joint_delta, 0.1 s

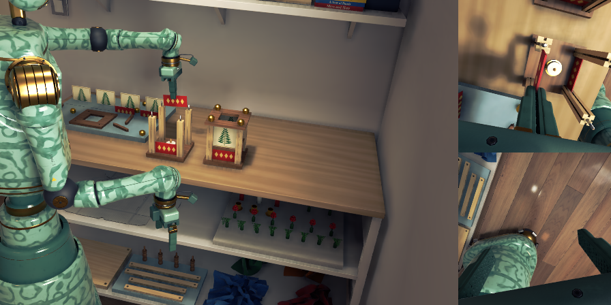R joints 6 -2 11 99 136 122 126, 370 -297 722, 0 0 -100, 0 -100 0, 110. L joints 85 28 -76 77 114 -113 45, 575 167 997, 6 -5 -100, -63 -78 0, 1. Torso joints 348. Base. Camera -17 -1366 1625, 43 77 -47, 89 -46 6

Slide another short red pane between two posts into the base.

L493502500502492506497499 B500500500
